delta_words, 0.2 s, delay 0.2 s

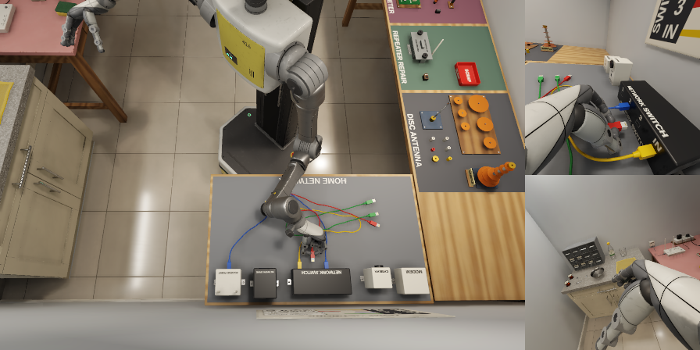R -554 842 726, -16 63 -76, -96 8 27, 104, tips 9 -10 133, 25 112 135, 7 113 135, -11 113 131. L 212 1242 120, 1 75 -66, -100 -2 -3, 1, tips 18 -38 122, 19 -63 124, 7 -48 68, -11 -46 61. Base. Camera 1277, 2 94 33, 100 -2 0

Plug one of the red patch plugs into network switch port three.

R right 0 L left 1 near 13 tipnear 1 ccw 1 close 1t501488495i502512494m500500500r500500500 B500500500
